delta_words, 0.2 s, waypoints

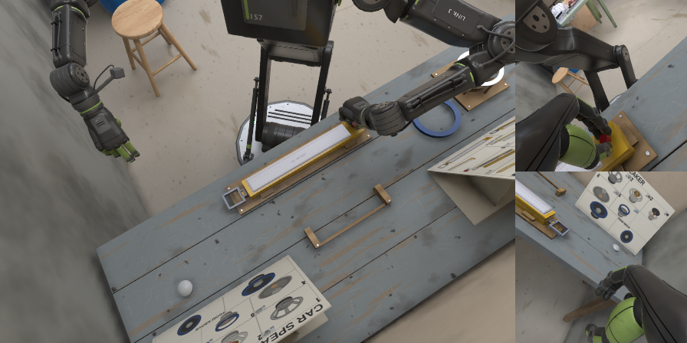R -424 795 403, 1 100 0, 50 0 -87, 42, tips 15 18 124, 23 75 125, 6 75 125, -10 41 66, -21 39 60. L 217 887 502, 0 100 0, 38 0 -92, 7, tips 15 -33 125, 23 -55 125, 6 -57 125, -10 -42 56, -22 -42 51. Base. Camera 951, -8 93 37, 100 8 0

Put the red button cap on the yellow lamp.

R left 1 tipnear 1t500500500i500500500r500500500l500500500 L down 2 near 2 tipaway 0 close 7t501487496i499506498m500507497r500500500l501501501 B500500499
